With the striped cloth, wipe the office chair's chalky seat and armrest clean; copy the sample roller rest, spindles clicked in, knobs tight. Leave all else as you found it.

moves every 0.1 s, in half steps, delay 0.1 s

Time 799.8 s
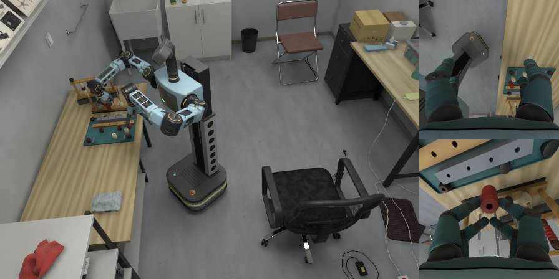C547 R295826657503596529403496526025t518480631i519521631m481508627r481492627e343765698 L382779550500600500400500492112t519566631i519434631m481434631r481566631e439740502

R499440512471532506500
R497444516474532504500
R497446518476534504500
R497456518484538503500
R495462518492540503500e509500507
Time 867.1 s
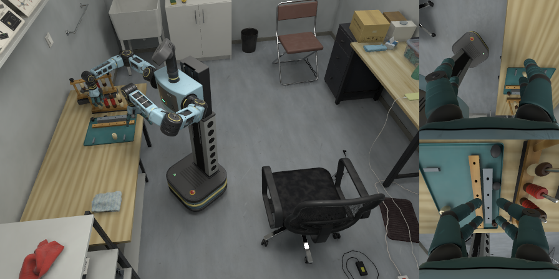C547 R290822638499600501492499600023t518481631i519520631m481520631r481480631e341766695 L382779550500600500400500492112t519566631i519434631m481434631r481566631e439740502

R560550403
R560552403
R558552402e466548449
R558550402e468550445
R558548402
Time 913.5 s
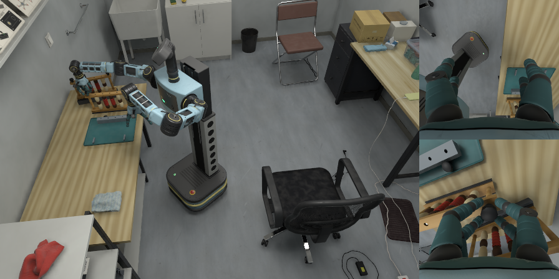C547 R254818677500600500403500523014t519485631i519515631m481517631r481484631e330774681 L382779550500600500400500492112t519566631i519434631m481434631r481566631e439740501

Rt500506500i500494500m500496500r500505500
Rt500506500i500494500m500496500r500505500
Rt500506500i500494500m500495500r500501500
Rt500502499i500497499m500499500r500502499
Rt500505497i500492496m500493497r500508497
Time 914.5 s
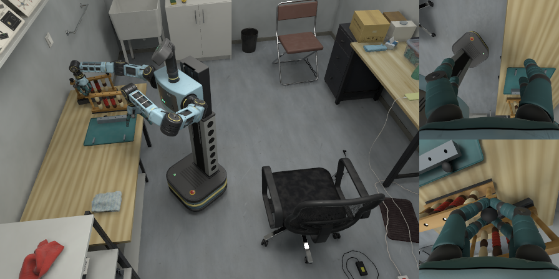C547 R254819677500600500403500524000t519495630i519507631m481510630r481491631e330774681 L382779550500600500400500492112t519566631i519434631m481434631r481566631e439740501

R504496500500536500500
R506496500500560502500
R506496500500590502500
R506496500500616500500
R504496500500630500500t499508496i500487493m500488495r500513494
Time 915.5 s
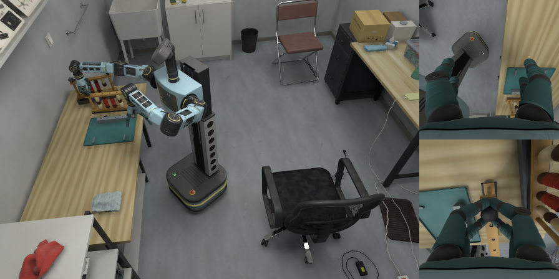C547 R254819677500600500523500597000t519495630i519507631m481510630r481491630e330774680 L382779550500600500400500492112t519566631i519434631m481434631r481566631e439740501

R506496498500636502500
R506496498500636500500
R506496498500636500500
R506496498500636500500
R506496498500636500500
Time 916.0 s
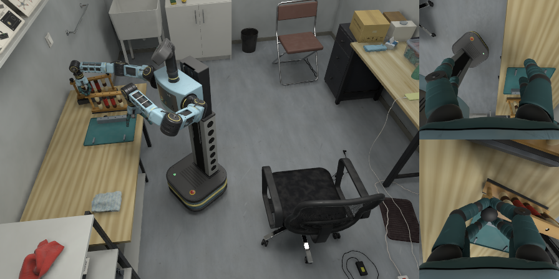C547 R254819677500600500596500530000t519495630i519507631m481510630r481491630e330775681 L382779550500600500400500492112t519566631i519434631m481434631r481566631e439740501

R506496498500636500500
R504496498500636500500
R504496498500636500500
R504496498500636502500
R504496498500636502500e495510492
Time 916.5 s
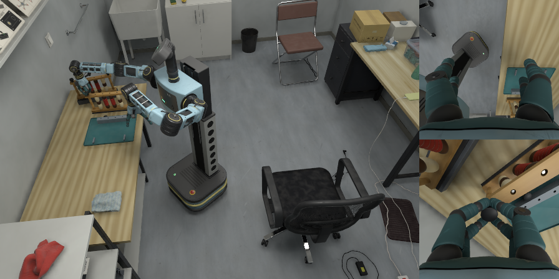C547 R254819677500600500574500433000t519495630i519507631m481510630r481491630e330776680 L382779550500600500400500492112t519566631i519434631m481434631r481566631e439740501

R504496498500636502500
R504496498498636500500
R504496498498636500500
R504494498500636500500
R504494498500636500500
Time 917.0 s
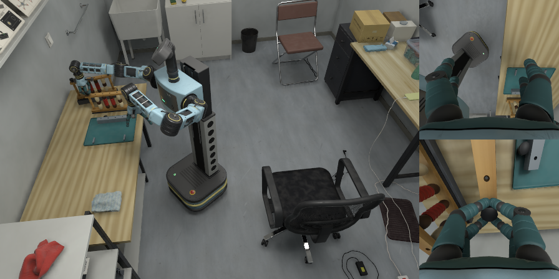C547 R254819677500600500469500405000t519495630i519507631m481509630r481491631e330777679 L382779550500600500400500492112t519566631i519434631m481434631r481566631e439740501

R504494498500636502500
R504494498500636502500
R504494500500622502500
R504494500498580500500
R504494500500538500500
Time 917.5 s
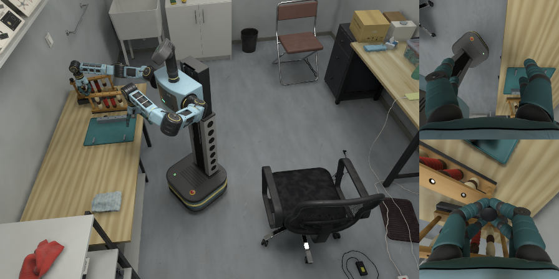C547 R254819677500600500409500458000t519494630i519507631m481509630r481491631e330778678 L382779550500600500400500492112t519566631i519434631m481434631r481566631e439740501

hold
hold
R504494500500500502500
hold
hold
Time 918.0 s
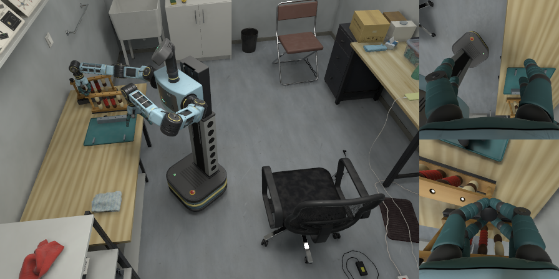C547 R254819677500600500407500463000t519494630i519507631m481509630r481491631e330778678 L382779550500600500400500492112t519566631i519434631m481434631r481566631e439740501

hold
R504494500500496500500t499509496i500486493r500514493
R504494500500490500500t499503498i500493496m500493497r500508496
R504494500500474500500t499494500i500503499m500502500r500498499
R506494500500454500500t499489501i500509500m500507501r500493500
R506494500500422500500t499489501i500510501m500508501r500493500
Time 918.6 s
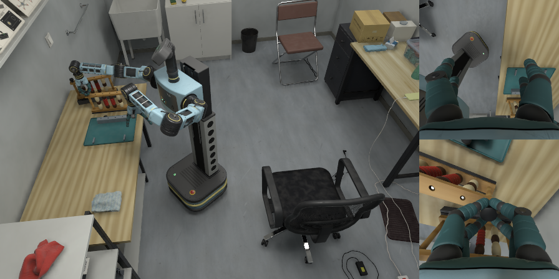C547 R254819677500600500413500451004t519489630i519510630m481511630r481488631e330778678 L382779550500600500400500492112t519566631i519434631m481434631r481566631e439740501

R506496500500396500500t500491501i500510501m500508501r500494501
R504498498500378500500t500497500i500505500m500503500r500497500
R504500498500372500500t500501500i500501500r500499500
R504500498500370500500m500499500r500501500
R504498500500370500500
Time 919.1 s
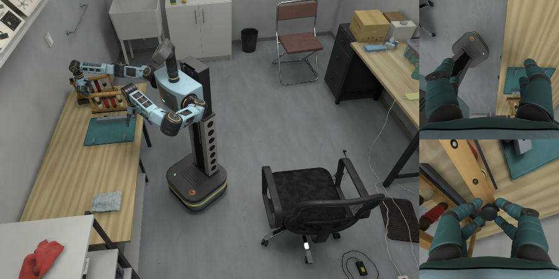C547 R254818676500600500483500401018t518483631i519518631m481517631r481483631e330777679 L382779550500600500400500492112t519566631i519434631m481434631r481566631e439740501

R504498500500370500500i500499500
R504498500502372500500
R504498500502372502500
R504496500500370502500
R504498500500370500500
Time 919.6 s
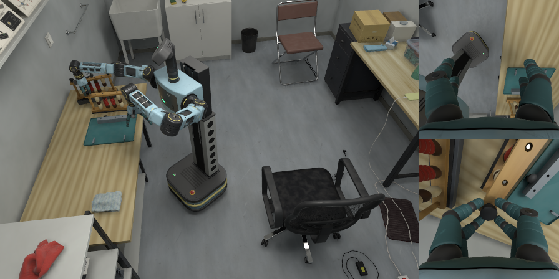C547 R254818677500600500573500432017t518484631i519517631m481517631r481484631e330775680 L382779550500600500400500492112t519566631i519434631m481434631r481566631e439740501

R504498498500370500500
R504498498500370500500
R504498498500370500500
R504496500500370500500
R504498500502370502500
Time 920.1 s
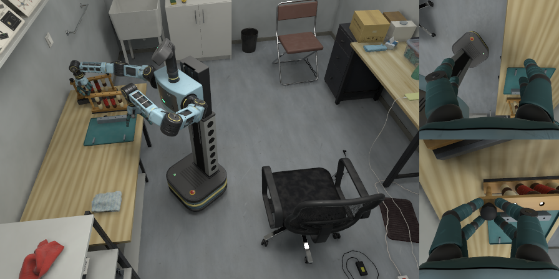C547 R254818676500600500597500524017t518484631i519517631m481517631r481484631e330775680 L382779550500600500400500492112t519566631i519434631m481434631r481566631e439740501

R504498500500370502500
R504498500500372500500
R504496500500372500500
R504498500502370500500
R504498500500370500500
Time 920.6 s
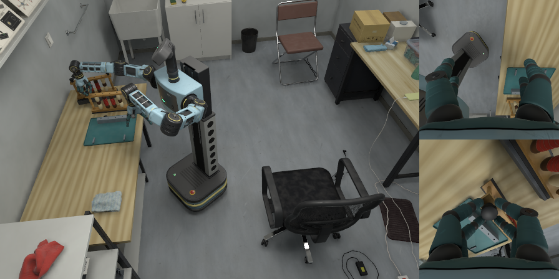C547 R254818677500600500523500597017t518484631i519517631m481517631r481484631e330774681 L382779550500600500400500492112t519566631i519434631m481434631r481566631e439740501

R504498500500370500500
R504498498500370500500
R504498498500370502500
R504498498500370500500
R504498500500370500500
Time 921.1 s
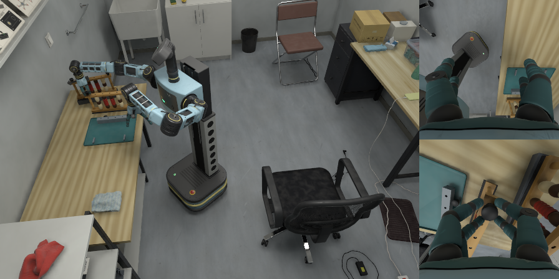C547 R254818677500600500439500579017t518484631i519517631m481517631r481484631e331773681 L382779550500600500400500492112t519566631i519434631m481434631r481566631e439740501

R504496500500370500500
R504498500500378500500
R504498500500416500500
R504498500500458500500
R504498500500486500500
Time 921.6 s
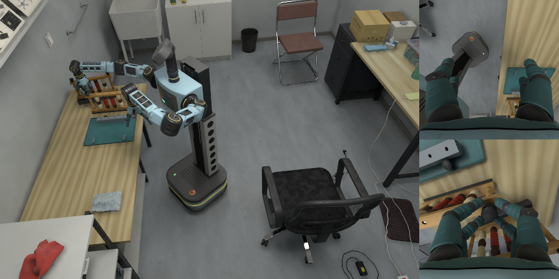C547 R254818677500600500401500515017t518484631i519517631m481517631r481484631e331773681 L382779550500600500400500492112t519566631i519434631m481434631r481566631e439740501

hold
hold
R504498498500504500500t500505500i500495500m500495500r500505500
R504498498500506500500
R504496498500510500500t500505500m500495500r500505500
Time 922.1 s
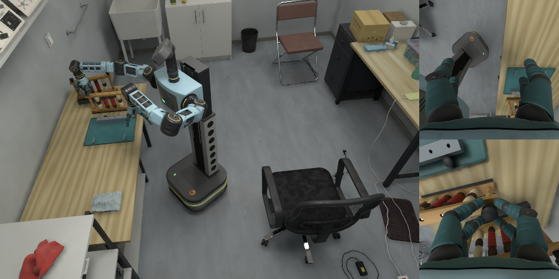C547 R254818677500600500401500515010t518487631i519514631m481514631r481487631e331773681 L382779550500600500400500492112t519566631i519434631m481434631r481566631e439740501

R504496500500518500500t500505500i500495500m500499500r500505500
R504498500500534500500t500505500i500495500r500501500
R504498500500554502500t500505500i500495500
R504498500500582502500t500500499i500494500
R504498500500606500500i500494500
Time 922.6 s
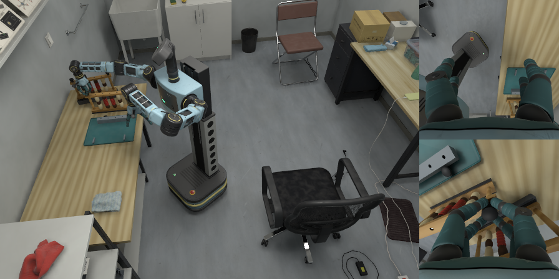C547 R254818676499600500411500545002t519491632i519509632m481514632r481488631e331773681 L382779550500600500400500492112t519566631i519434631m481434631r481566631e439740501

R504498500500622500500t500505498i500494497m500493498r500507498
R506498500500626500500t500510497i500489494m500487495r500513495e497508494
R506498500500628500500t500513495i500485491m500482492r500517492
R506498500500628500500
R506498500500628500500i500485492
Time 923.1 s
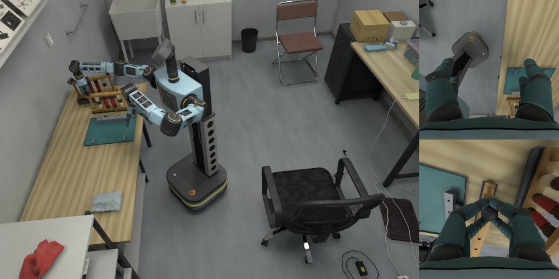C547 R254819677500600500494500600000t519495630i519507631m481510630r481491630e330774680 L382779550500600500400500492112t519566631i519434631m481434631r481566631e439740501

R506496500500628502500r500515493
R506496498500628502500
R506496498500628500500
R506496498500628500500
R506496498500628500500
